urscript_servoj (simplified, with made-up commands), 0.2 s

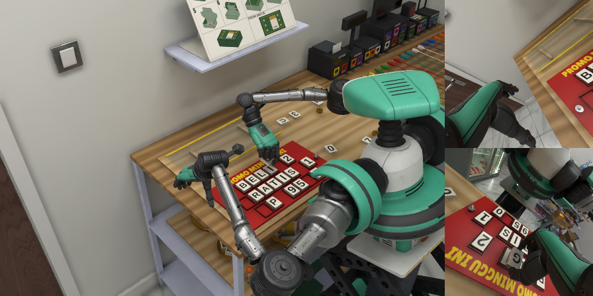R joints 109 -7 -91 52 129 -109 -115, 455 91 914, 0 1 -100, -100 1 0, 25, tips 15 19 124, 15 73 125, 6 45 62, -10 43 56, -22 42 51. L joints 104 108 -70 126 90 -71 20, 421 411 982, -1 1 -100, -100 0 1, 96, tips 15 12 123, 21 -106 124, 4 -106 125, -13 -107 122, -28 -104 102. Torso joints 163. Base. Camera -385 936 1898, 62 -48 -62, -64 -77 -5
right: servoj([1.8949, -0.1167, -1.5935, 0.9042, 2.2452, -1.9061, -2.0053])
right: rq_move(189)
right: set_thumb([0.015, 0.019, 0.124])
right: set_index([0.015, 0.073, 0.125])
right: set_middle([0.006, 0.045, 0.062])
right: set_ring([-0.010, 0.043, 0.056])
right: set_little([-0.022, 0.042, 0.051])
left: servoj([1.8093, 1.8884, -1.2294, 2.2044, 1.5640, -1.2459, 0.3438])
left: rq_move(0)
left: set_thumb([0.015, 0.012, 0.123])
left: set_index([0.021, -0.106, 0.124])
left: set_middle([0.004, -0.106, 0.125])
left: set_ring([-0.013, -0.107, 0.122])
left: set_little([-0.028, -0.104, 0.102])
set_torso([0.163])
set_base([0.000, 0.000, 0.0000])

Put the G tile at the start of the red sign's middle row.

right: servoj([1.8959, -0.1235, -1.5932, 0.8966, 2.2448, -1.9088, -2.0054])
right: rq_move(230)
right: set_thumb([0.016, 0.034, 0.121])
right: set_index([0.017, 0.058, 0.122])
right: set_middle([0.006, 0.045, 0.063])
right: set_ring([-0.011, 0.043, 0.055])
left: servoj([1.8094, 1.8918, -1.2315, 2.2029, 1.5665, -1.2428, 0.3395])
set_base([-0.012, 0.026, 0.0002])
